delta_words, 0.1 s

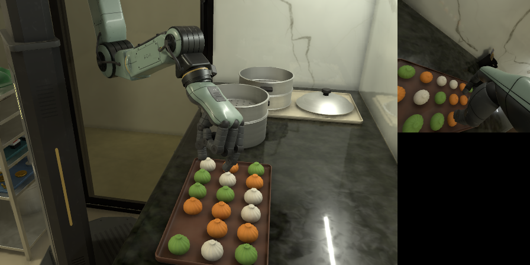R 34 404 699, -17 97 -17, 74 1 -67, 29, tips 19 23 149, 20 90 150, 8 53 89, -13 48 80. Base. Camera 1336, 0 44 90, 100 0 0

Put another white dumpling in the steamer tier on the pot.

R left 2 down 14 near 51 ccw 2t500500500i500500500m500500500r500500500 B500500500
